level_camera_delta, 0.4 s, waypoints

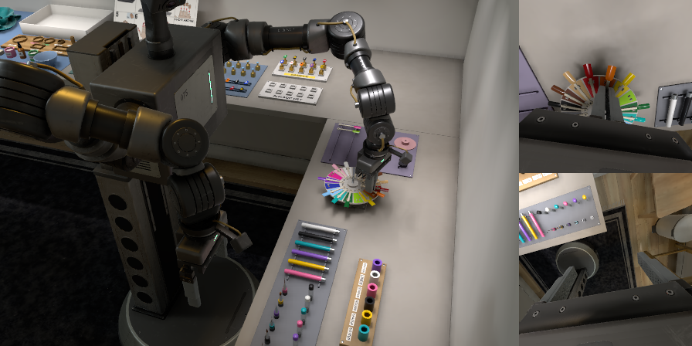R -119 738 612, 0 100 0, -34 0 -94, 110. L 283 961 1101, 0 100 0, -66 0 -75, 4. Base. Camera 1023, -2 63 77, 100 3 0

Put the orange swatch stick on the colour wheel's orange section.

R500500500 L499508500500500500498 B500500500
